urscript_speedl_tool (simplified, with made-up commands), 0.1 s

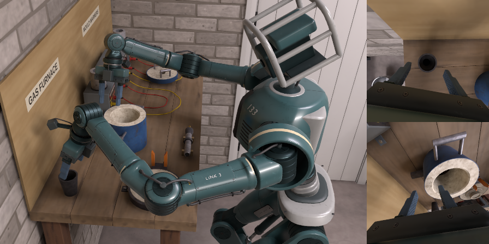R -241 734 1238, -9 93 -35, 97 0 -24, 52. L -308 774 924, -34 93 10, 31 1 95, 82. Base. Camera 887, 2 55 83, 100 -3 0

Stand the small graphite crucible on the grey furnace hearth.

right: speedl(in_tool([0.000, 0.000, 0.000, 0.00, 0.00, 0.00]), a=5)
right: rq_move(134)
left: speedl(in_tool([0.007, -0.007, 0.028, 0.01, 0.01, -0.03]), a=5)
left: rq_move(63)
set_base([0.000, 0.000, 0.00])
